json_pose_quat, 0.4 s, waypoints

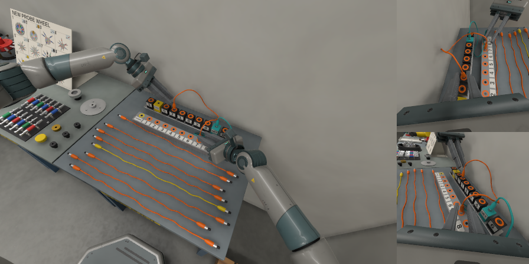R 687 -127 84, 43 74 -51, 87 -50 1, 25. L 776 90 123, 18 -68 -71, -97 -25 0, 22. Base. Camera 263 -250 682, 58 20 -79, 42 -90 8
{"right": {"position": [0.687, -0.127, 0.084], "rotation": [0.244, -0.752, -0.439, -0.428], "gripper": 0.025}, "left": {"position": [0.776, 0.090, 0.123], "rotation": [0.231, 0.732, -0.565, 0.302], "gripper": 0.022}, "base": [0.000, 0.000, 0.000]}

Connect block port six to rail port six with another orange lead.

{"right": {"position": [0.680, -0.146, 0.176], "rotation": [0.193, -0.771, -0.495, -0.351]}, "left": {"position": [0.760, 0.112, 0.189], "rotation": [0.154, 0.748, -0.608, 0.220]}}
